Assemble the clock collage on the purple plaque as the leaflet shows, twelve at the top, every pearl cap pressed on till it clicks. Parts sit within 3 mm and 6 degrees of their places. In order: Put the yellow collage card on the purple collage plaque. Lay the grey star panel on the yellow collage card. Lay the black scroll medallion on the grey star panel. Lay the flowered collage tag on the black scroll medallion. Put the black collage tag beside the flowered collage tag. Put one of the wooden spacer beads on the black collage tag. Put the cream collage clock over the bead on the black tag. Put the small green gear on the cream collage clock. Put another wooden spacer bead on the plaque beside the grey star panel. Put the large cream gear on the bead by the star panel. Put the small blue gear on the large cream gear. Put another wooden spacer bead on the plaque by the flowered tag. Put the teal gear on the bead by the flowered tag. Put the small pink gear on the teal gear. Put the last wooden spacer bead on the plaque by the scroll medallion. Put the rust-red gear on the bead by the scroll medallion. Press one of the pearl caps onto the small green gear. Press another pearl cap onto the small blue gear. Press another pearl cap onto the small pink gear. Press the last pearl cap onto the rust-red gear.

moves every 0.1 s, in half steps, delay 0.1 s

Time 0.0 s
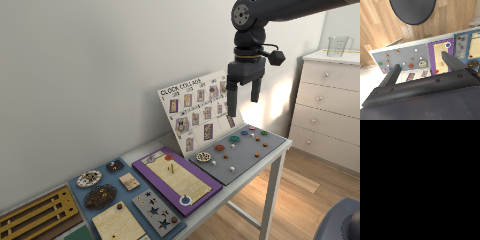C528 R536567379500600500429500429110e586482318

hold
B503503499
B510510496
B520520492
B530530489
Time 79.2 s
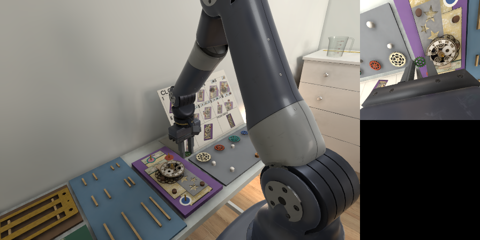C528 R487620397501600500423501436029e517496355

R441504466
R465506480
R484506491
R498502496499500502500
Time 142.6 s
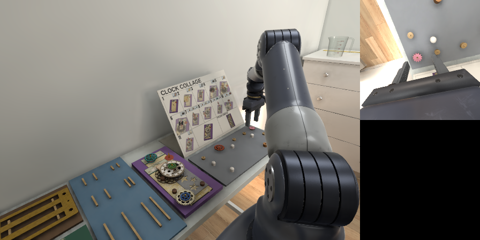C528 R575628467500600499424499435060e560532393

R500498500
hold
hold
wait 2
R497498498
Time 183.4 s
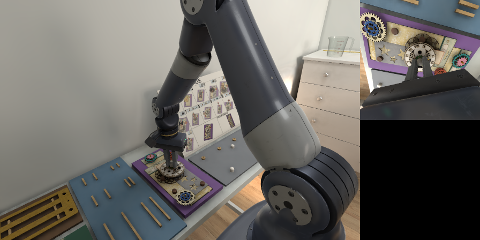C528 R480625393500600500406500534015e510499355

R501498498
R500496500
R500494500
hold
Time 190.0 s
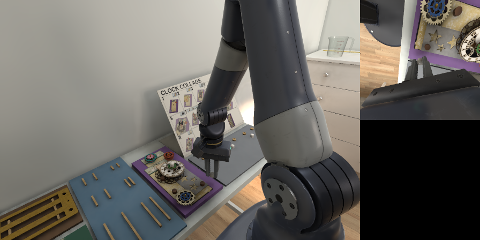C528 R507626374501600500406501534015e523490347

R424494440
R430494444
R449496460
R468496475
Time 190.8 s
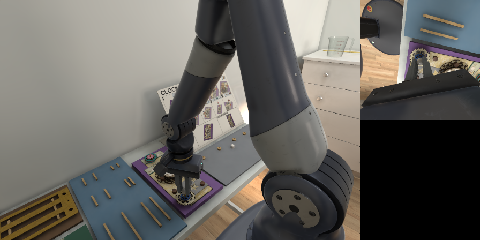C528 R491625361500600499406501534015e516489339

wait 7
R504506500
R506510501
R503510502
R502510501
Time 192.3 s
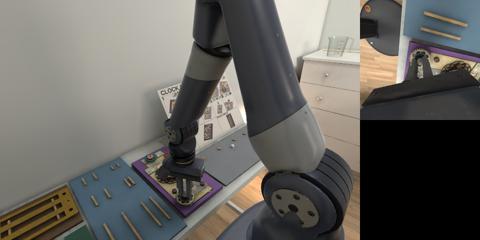C528 R491629362499600499406499534015e513491342

R502510501
R502514501
R502518501
R502520501
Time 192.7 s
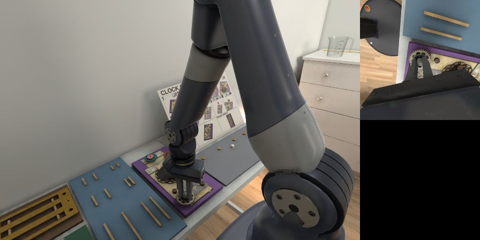C528 R491629362499600500406499534016e512492343

R503518499
hold
hold
R503508499
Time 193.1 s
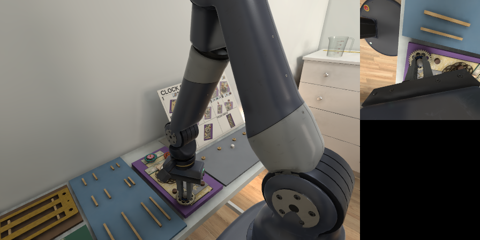C528 R491630362499600500406499534015e512492343

R503502499
R503500499
R503496499
hold
hold
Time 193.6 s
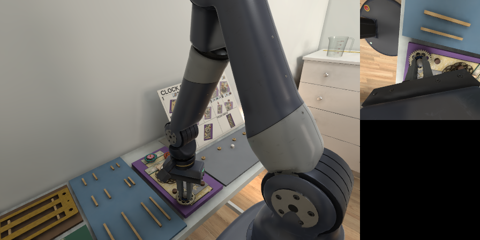C528 R492630362499600500406499534015e512492343

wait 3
R500498500500500500513
R500500500
hold
R502498501
R504484505
R511470513
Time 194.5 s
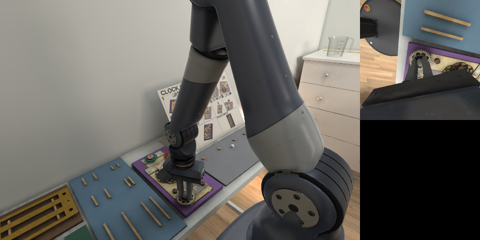C528 R492629362499600500406500534025e513491342

R529474537
R548486564
R560498580
R564504585
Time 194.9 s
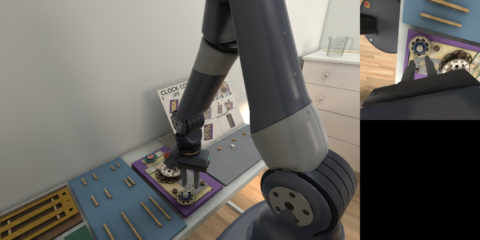C528 R499625372499600499406499534028e521490346

R567506589501500498500
R570508588
R569508590
R567506589
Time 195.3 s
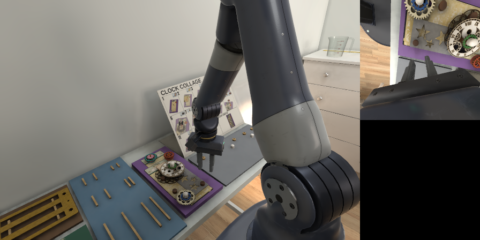C528 R513626391499600499406499534028e529494357

R565506588
R566508586
R566508586
R565506588
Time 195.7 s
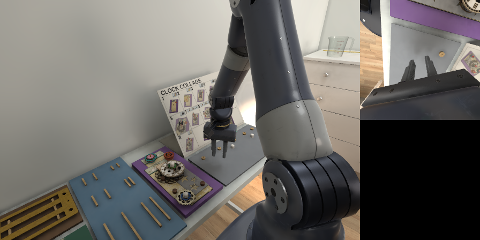C528 R528628411499600499406499534028e536500368

R564506585
R558506577
R545504558
R528502536501500498500
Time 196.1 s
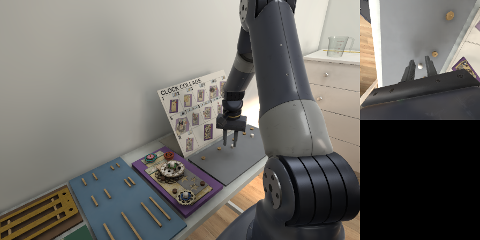C528 R541629429499600499406499534028e543507376

R512500516
R503500502
hold
hold
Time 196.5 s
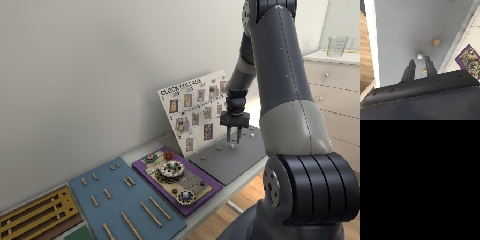C528 R543629432500600499406500534028e544508377

hold
hold
R498498499
hold
R499498497
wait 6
R499514497
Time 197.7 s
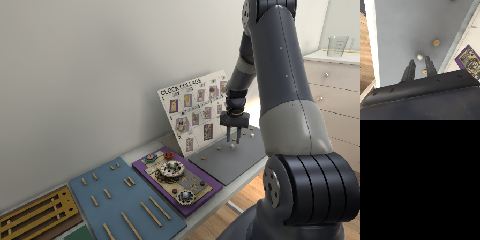C528 R543629432500600500406500534028e543507377

R498530496
R498530496
R499522497
R499512497
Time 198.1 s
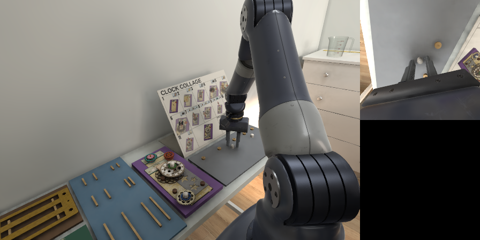C528 R543635431500600499406500534028e543511380

hold
R500498500
hold
R501500498500500500472
hold
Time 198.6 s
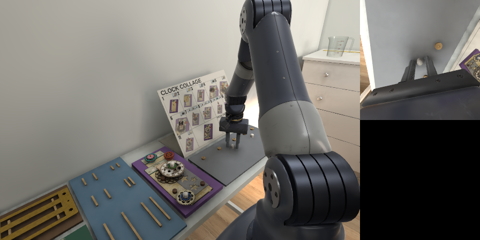C528 R542636431500600499406500534028e543511380

hold
hold
hold
hold
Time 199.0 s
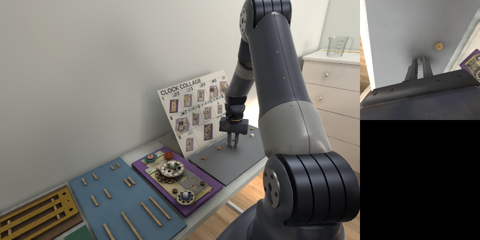C528 R542636431500600499406500534015e543511380

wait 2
R497482498
R490466494
R464460479
R437466462
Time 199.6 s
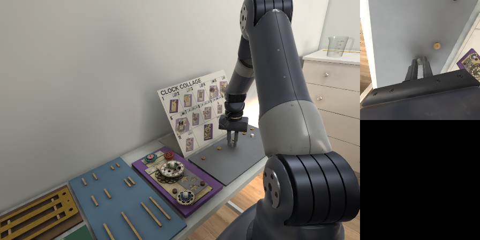C528 R539630429500600500406500534015e541507376

R415478451
R403488445
R399494447
R394494451
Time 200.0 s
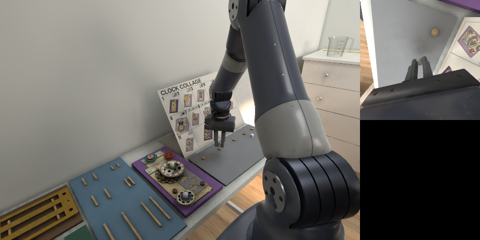C528 R521627420500600500406500534015e530502369

R393494462
R388496471
R386496481
R384496489499500502500
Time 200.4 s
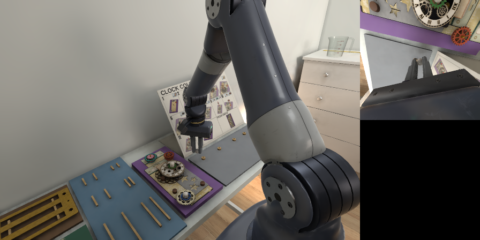C528 R497626412501600500406501534015e517502365

R385496499
R388496507
R391496509
R397496511
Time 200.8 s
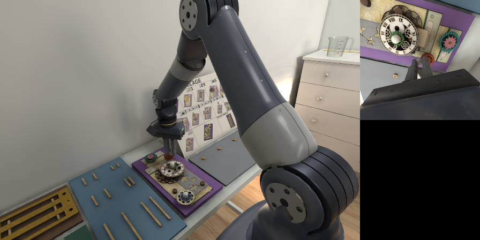C528 R469625413500600499406501534015e505508365

R424496508
R453498506
R480498503
hold
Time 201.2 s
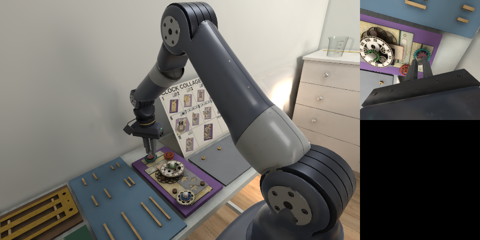C528 R457625414500600499406500534015e499513366

R503498499
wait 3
R504498500
hold
hold
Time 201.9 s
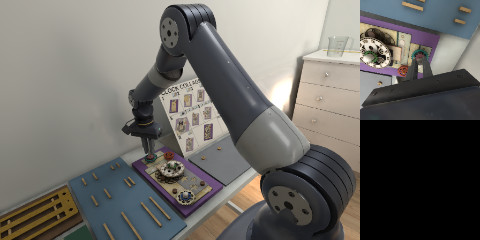C528 R457625415500600499406500534015e499513366

R503498499
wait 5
R501502498
R499504497
R499506497
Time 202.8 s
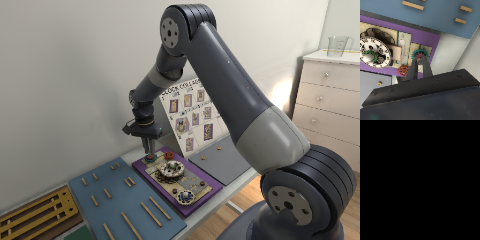C528 R457626414500600499406500534015e499513366

R501506498
R501508498
R503510499
R503510499
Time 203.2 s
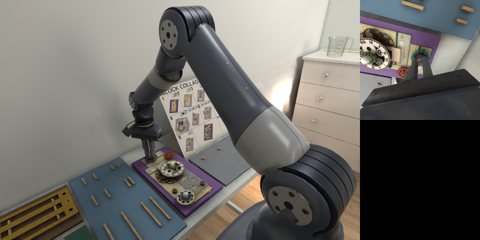C528 R457628414500600499406500534015e498514367

R503508499
R501508498
R501512498
R503516499
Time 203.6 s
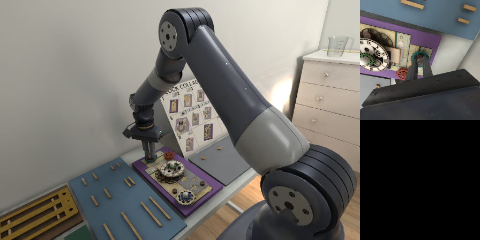C528 R457629414500600500406500534015e498515367

R503518499
hold
hold
hold
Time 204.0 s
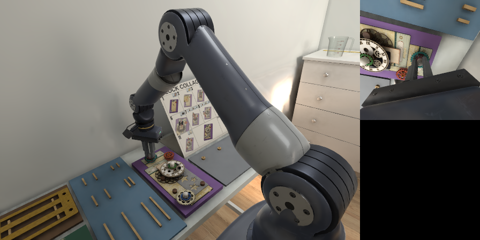C528 R457629414500600500406500534015e498515367

R503508499
R503502499
R503498499
R503494499
